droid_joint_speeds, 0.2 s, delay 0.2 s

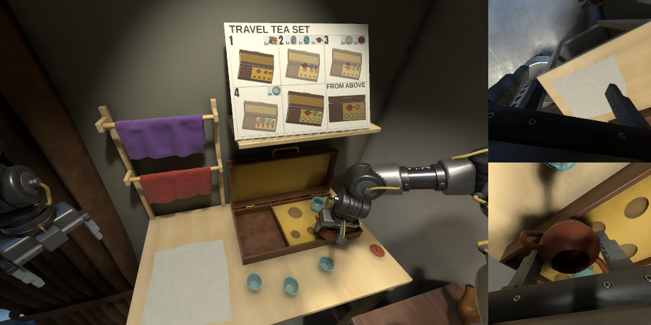R joints 96 62 -120 119 -63 -24 -15, 452 -427 87, 24 -10 -97, 38 93 0, 74. L joints 127 44 -126 123 -69 17 -147, 448 317 261, 0 0 -100, 75 -66 0, 110. Torso joints 791. Base. Head -14 35. Camera 136 -22 683, 79 -20 -58, -25 -97 0

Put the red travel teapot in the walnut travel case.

[-0.03, -0.01, 0.05, -0.11, 0.15, 0.15, -0.76, 0.36, 0.00, 0.00, 0.00, 0.00, 0.00, 0.00, 0.00, 0.00, 0.000, 0.000, 0.000, 0.00, 0.00, 0.00]
